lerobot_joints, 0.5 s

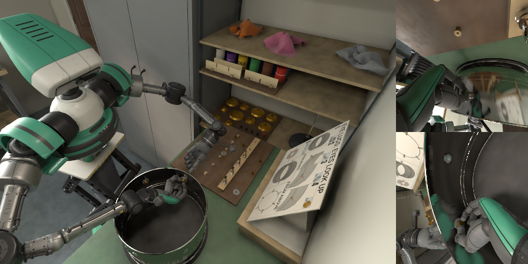R joints 73 65 -93 122 65 -17 146, 447 -31 113, 16 99 -1, 56 -9 -82, 2, tips 17 34 107, 19 58 109, 7 43 74, -10 40 66, -21 39 60. L joints 66 37 -69 78 127 -83 129, 458 15 114, -15 -99 -1, 49 -8 87, 0, tips 17 -38 124, 19 -52 125, 6 -45 63, -10 -43 56, -22 -42 51. Torso joints 345. Base. Camera 664 -485 833, -24 70 -68, 95 32 0
{"right_j1.pos": 72.8, "right_j2.pos": 64.7, "right_j3.pos": -93.4, "right_j4.pos": 122.4, "right_j5.pos": 64.9, "right_j6.pos": -17.3, "right_j7.pos": 146.3, "right_grip.pos": 2, "right_thumb_x.pos": 17.2, "right_thumb_y.pos": 33.7, "right_thumb_z.pos": 107.0, "right_index_x.pos": 18.6, "right_index_y.pos": 58.3, "right_index_z.pos": 108.6, "right_middle_x.pos": 6.6, "right_middle_y.pos": 43.2, "right_middle_z.pos": 74.2, "right_ring_x.pos": -10.0, "right_ring_y.pos": 40.2, "right_ring_z.pos": 66.1, "right_little_x.pos": -21.2, "right_little_y.pos": 38.7, "right_little_z.pos": 59.6, "left_j1.pos": 65.7, "left_j2.pos": 37.4, "left_j3.pos": -69.2, "left_j4.pos": 78.3, "left_j5.pos": 127.0, "left_j6.pos": -83.4, "left_j7.pos": 129.5, "left_grip.pos": 0, "left_thumb_x.pos": 17.2, "left_thumb_y.pos": -37.8, "left_thumb_z.pos": 124.1, "left_index_x.pos": 19.2, "left_index_y.pos": -52.1, "left_index_z.pos": 125.4, "left_middle_x.pos": 6.3, "left_middle_y.pos": -44.6, "left_middle_z.pos": 63.3, "left_ring_x.pos": -9.7, "left_ring_y.pos": -42.8, "left_ring_z.pos": 56.0, "left_little_x.pos": -22.0, "left_little_y.pos": -41.8, "left_little_z.pos": 50.7, "t1.pos": 344.6, "forward.pos": 0.0, "left.pos": 0.0, "turn_left.pos": 0.0}

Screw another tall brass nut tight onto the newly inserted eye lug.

{"right_j1.pos": 77.2, "right_j2.pos": 62.4, "right_j3.pos": -93.0, "right_j4.pos": 117.1, "right_j5.pos": 101.7, "right_j6.pos": -28.2, "right_j7.pos": 131.3, "right_grip.pos": 0, "right_thumb_x.pos": 18.3, "right_thumb_y.pos": 39.9, "right_thumb_z.pos": 102.5, "right_index_x.pos": 19.4, "right_index_y.pos": 51.2, "right_index_z.pos": 103.6, "right_middle_x.pos": 6.6, "right_middle_y.pos": 43.2, "right_middle_z.pos": 69.4, "right_ring_x.pos": -10.0, "right_ring_y.pos": 40.2, "right_ring_z.pos": 61.3, "right_little_x.pos": -20.4, "right_little_y.pos": 39.5, "right_little_z.pos": 56.0, "left_j1.pos": 60.3, "left_j2.pos": 45.3, "left_j3.pos": -65.4, "left_j4.pos": 92.8, "left_j5.pos": 116.5, "left_j6.pos": -66.6, "left_j7.pos": 115.1, "left_grip.pos": 0, "left_thumb_x.pos": 20.9, "left_thumb_y.pos": -52.1, "left_thumb_z.pos": 118.9, "left_index_x.pos": 19.5, "left_index_y.pos": -38.5, "left_index_z.pos": 119.6, "left_middle_x.pos": 6.3, "left_middle_y.pos": -44.6, "left_middle_z.pos": 63.2, "left_ring_x.pos": -9.8, "left_ring_y.pos": -42.9, "left_ring_z.pos": 55.8, "left_little_x.pos": -21.4, "left_little_y.pos": -42.0, "left_little_z.pos": 51.4, "t1.pos": 344.7, "forward.pos": 0.1, "left.pos": 0.0, "turn_left.pos": 0.0}
